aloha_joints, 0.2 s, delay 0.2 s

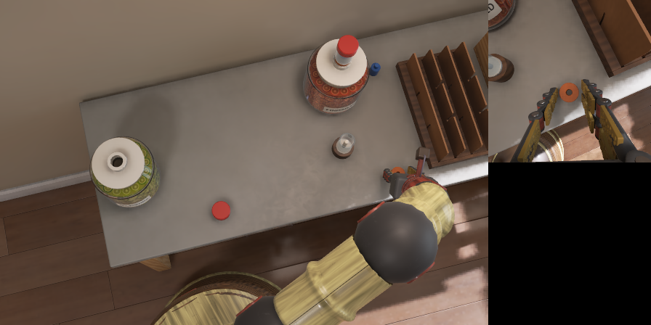R joints 82 32 24 101 71 18 67, 193 -591 36, 32 -24 -92, -60 -80 0, 43. Torso joints 201. Camera 96 -102 1486, 21 -12 -97, -49 -87 0
[1.434, 0.553, 0.412, 1.771, 1.238, 0.311, 1.169, 0.32, 0.201]

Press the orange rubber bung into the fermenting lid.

[1.434, 0.546, 0.426, 1.766, 1.260, 0.314, 1.148, 0.00, 0.201]
